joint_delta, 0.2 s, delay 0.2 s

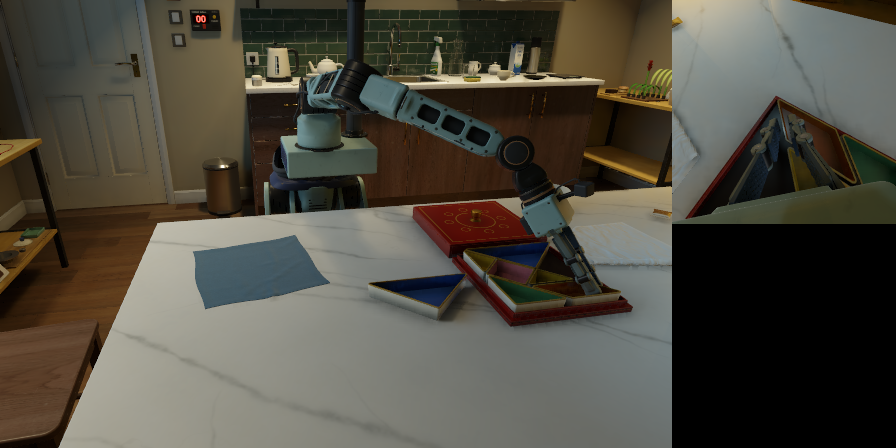R joints 0 77 60 64 96 -34 23, 735 398 40, 49 40 -78, 70 -71 7, 17. Torso joints 276. Base. Camera 1358 -216 477, -90 18 -40, 20 98 0

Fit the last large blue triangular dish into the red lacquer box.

R534469510555505500501500 B500500500
